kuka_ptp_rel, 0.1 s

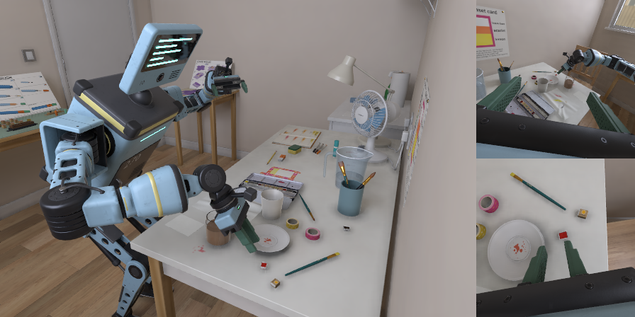R joints 120 56 -82 101 -116 69 46, 653 -312 60, 54 2 -84, 4 -100 0, 30. L joints 48 82 25 133 -51 45 -20, 418 236 342, 48 -86 -19, -88 -48 -6, 110. Torso joints 243. Base. Camera 809 -936 573, -27 88 -39, 96 29 -1

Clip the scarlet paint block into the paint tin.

R: PTP_REL {A1 -0.65, A2 0.06, A3 -0.09, A4 -0.67, A5 -0.24, A6 -0.86, A7 -0.48}
L: PTP_REL {A1 0.02, A2 0.06, A3 -0.04, A4 0.01, A5 0.02, A6 -0.06, A7 0.00}
